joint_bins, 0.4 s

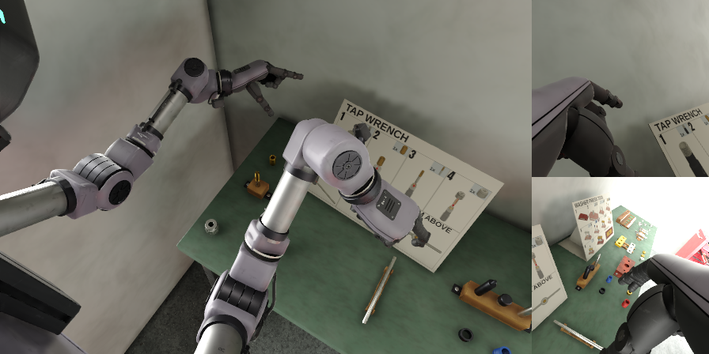R joints 36 -16 100 -60 -115 62, 514 -283 375, 16 0 -99, 4 -100 1, 96, tips 15 -12 123, 26 105 124, 5 106 125, -11 40 66, -27 37 60. L joints 46 0 57 70 -50 -42, 758 75 297, 33 -71 -63, -72 25 -65, 72, tips 15 12 123, 26 -105 125, 5 -44 74, -11 -40 66, -27 -38 60. Torso joints 620. Base. Camera 145 -271 1011, 45 30 -84, 53 -85 -2

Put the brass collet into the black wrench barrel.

128 128 128 128 128 128 255 128 128 128 128 128 128 128 128 128 128 128 128 128 128 128 154 134 99 79 61 191 190 128 128 128 128 128 128 128 128 128 128 128 128 128 128 128 128 128 128 128
